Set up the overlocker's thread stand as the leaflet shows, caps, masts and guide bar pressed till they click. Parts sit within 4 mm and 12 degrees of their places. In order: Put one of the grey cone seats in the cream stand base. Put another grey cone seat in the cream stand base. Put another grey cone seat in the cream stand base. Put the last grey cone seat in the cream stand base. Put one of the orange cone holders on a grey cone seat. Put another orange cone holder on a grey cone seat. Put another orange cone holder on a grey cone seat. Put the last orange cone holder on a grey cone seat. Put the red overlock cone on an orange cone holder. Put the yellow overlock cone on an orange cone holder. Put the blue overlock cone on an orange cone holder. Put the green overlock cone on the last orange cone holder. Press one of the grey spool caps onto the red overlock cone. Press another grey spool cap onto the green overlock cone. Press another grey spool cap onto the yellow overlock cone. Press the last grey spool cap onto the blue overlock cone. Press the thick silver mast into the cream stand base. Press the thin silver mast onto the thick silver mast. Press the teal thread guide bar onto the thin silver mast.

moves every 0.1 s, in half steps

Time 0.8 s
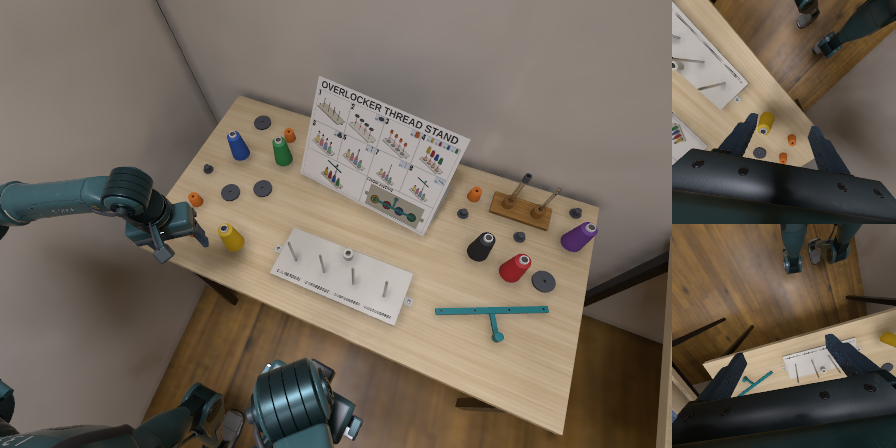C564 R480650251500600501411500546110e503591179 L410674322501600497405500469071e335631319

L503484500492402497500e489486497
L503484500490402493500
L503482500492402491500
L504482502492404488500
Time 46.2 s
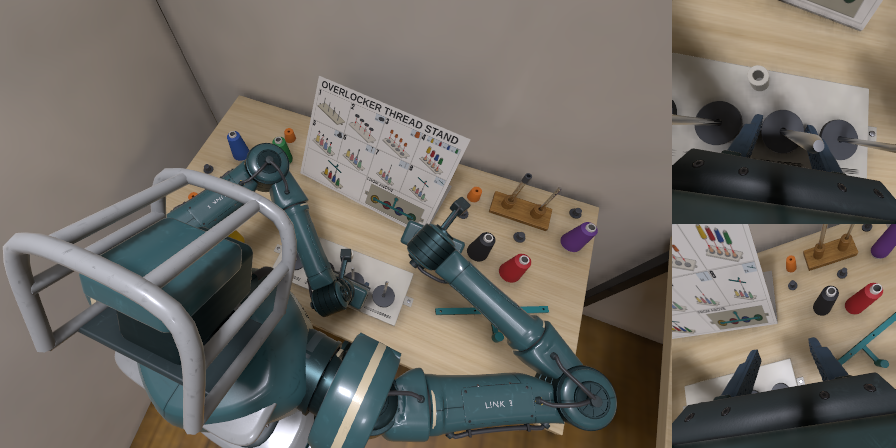C564 R540689333523586545589500454067e577657254 L496735322524587544588500453058e451658360

L499512501500500500510
L500504500500500500509
hold
hold
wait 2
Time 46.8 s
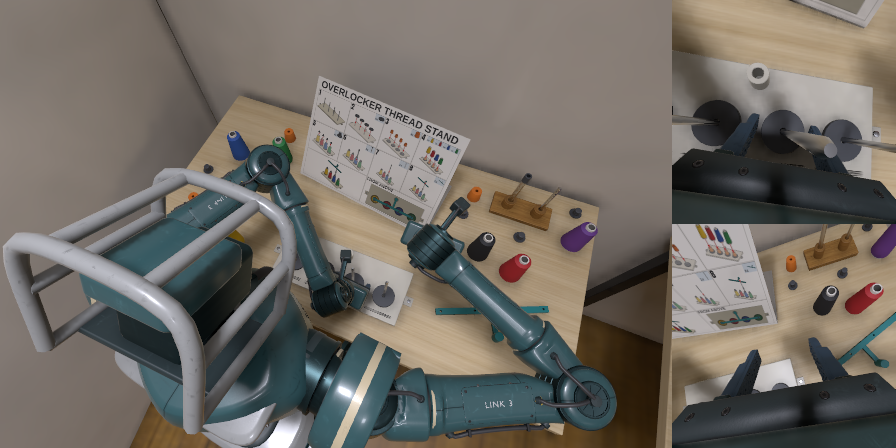C564 R540689333523586545589500454067e577657254 L496736322524587544588500453068e451659360

hold
hold
L500470500
L500438500
L500410500500502500500
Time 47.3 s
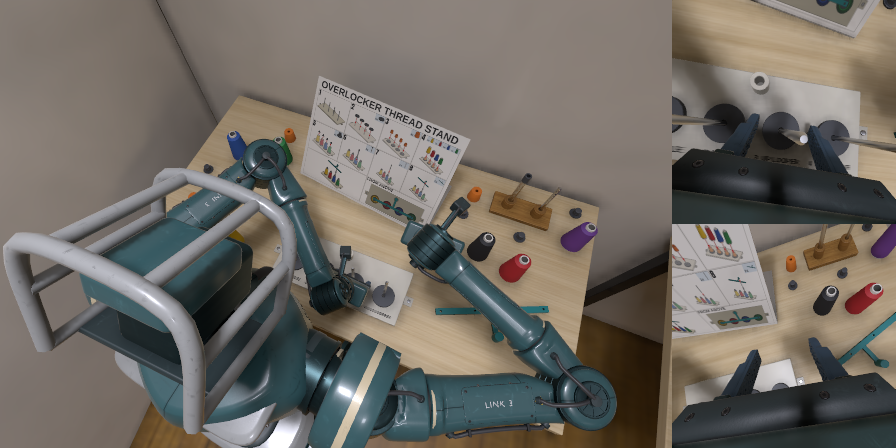C564 R540689333523586545589500454067e577657254 L496728322524587544588499453067e451656361

L500396500499504501480
L500386503499510501500
L497388511499516501500
L488402534499520501500
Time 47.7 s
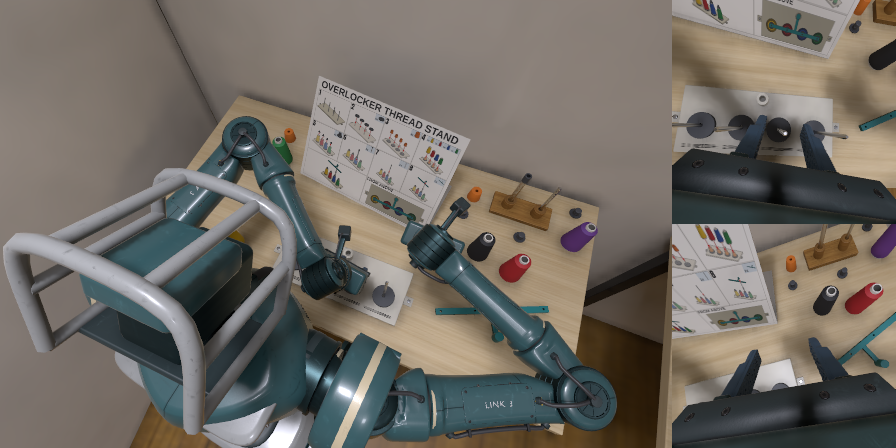C564 R540689333523586545589500454067e577657254 L495705323527587541584499445047e445643365

L479422559499522501500
L469466584499522501500
L465504597499522501500e380500553
L460528601500520503500
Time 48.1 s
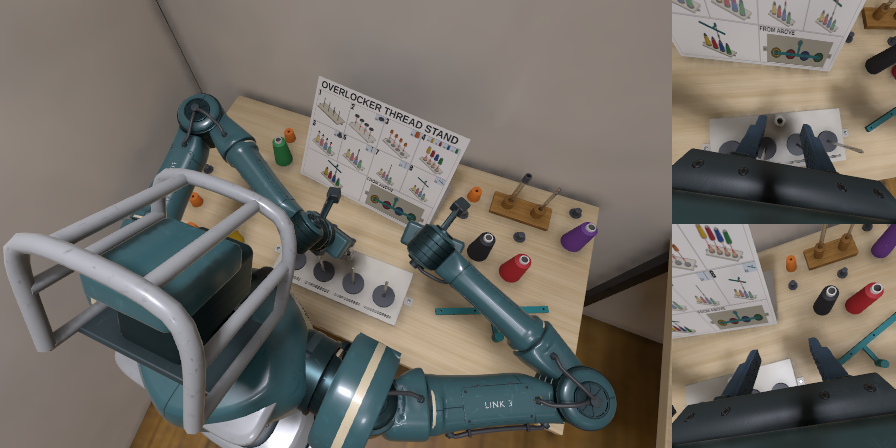C564 R540689333523586545589500454067e577657254 L489700341532588535574500433047e424639375

L460532601501520501500
L460530604499522501500
L460522604499522501500
L460512604499520501500e387508500
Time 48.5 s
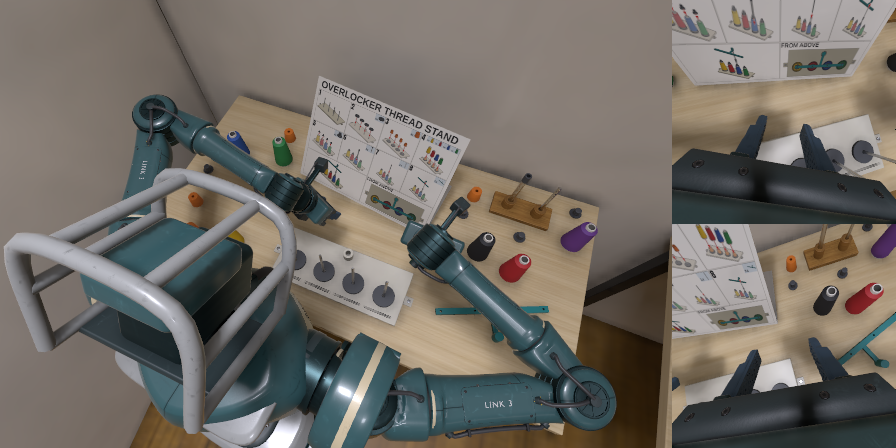C564 R540689333523586545589500454067e577657254 L481705362536588529563500422047e398643381

L460508604499520501500
L460500606500522500500
L459498605500522503500
L459498605500522503500
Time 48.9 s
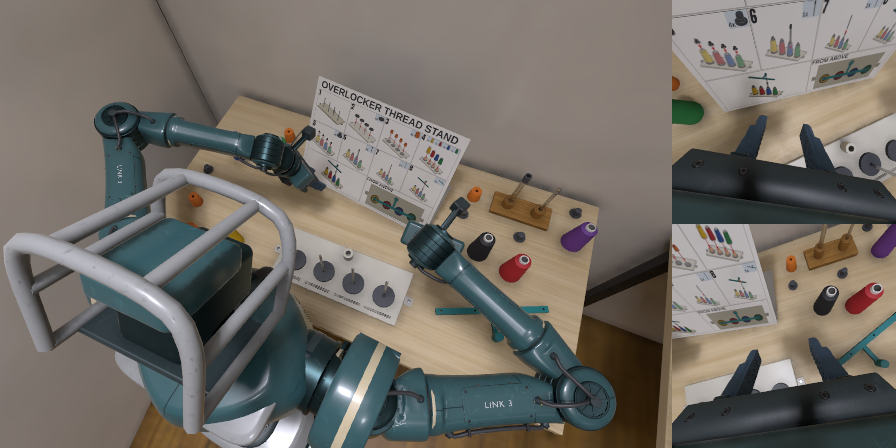C564 R540689333523586545589500454067e577657254 L473705384539589523551500414047e378645378

L460498604500522503500
L459502605500522500500
L458504604500522500500e475504491
L456508605501522501500e487506495
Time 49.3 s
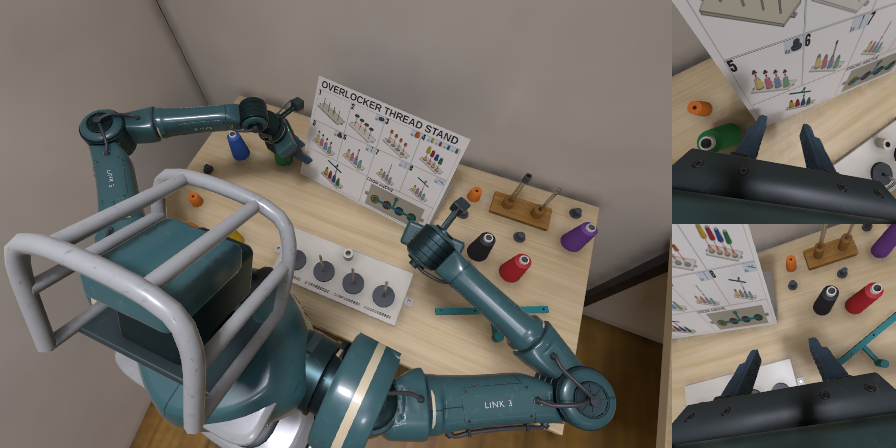C564 R540689333523586545589500454067e577658254 L464706406542589516537499407047e370647375

L458508604500522503500
L456514602500522503500
L456516602501522501500
L458522601501522501500
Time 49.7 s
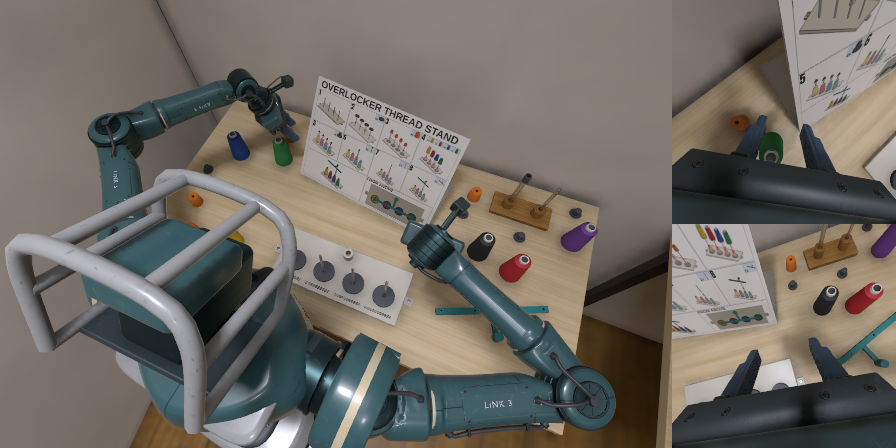C564 R540689333523586545589500454067e577658254 L455709428543590509522500402047e371651376

L458532598500522503500
L464550587503522503500
L470564570503520503500
L480566543501514501500
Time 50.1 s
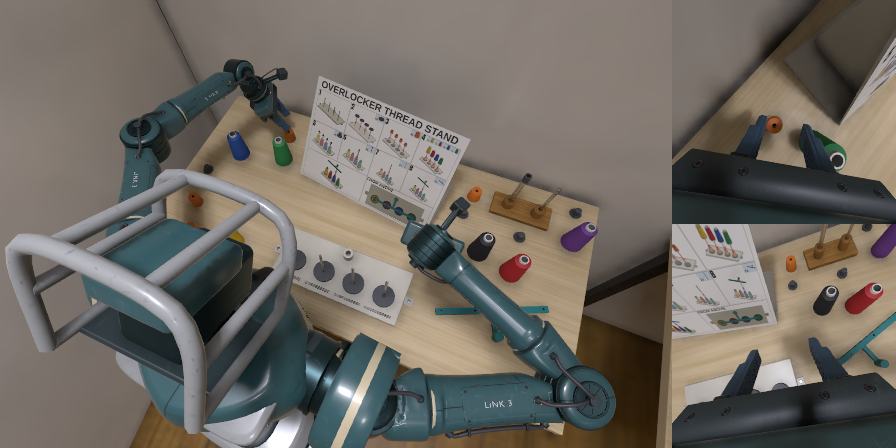C564 R540689333523586545589500454067e577658254 L448719444542590503507500400047e383658380

L491556520501510501500
L497536506
L500518503
hold
